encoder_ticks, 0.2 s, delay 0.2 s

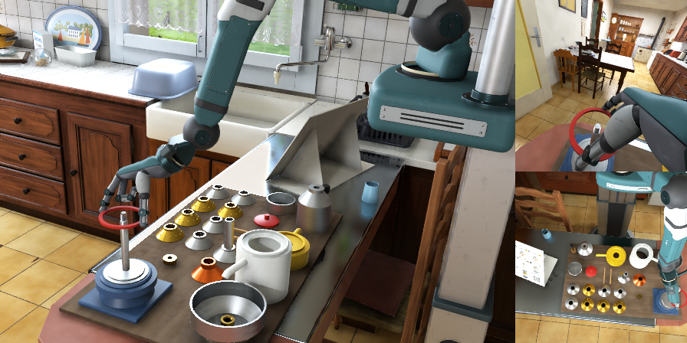R joints -31 68 95 -30 45, 582 349 214, 3 51 -86, 100 -6 0, 64, tips 15 -8 124, 15 98 125, 6 44 64. Torso joints 980. Camera -49 1162 750, 35 -85 -39, -91 -40 6
1699,2825,3130,1706,2557,64,15,-8,124,15,98,125,6,44,64,980

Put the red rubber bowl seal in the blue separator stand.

1699,2967,3015,1676,2559,50,14,-1,125,16,89,126,6,44,64,980
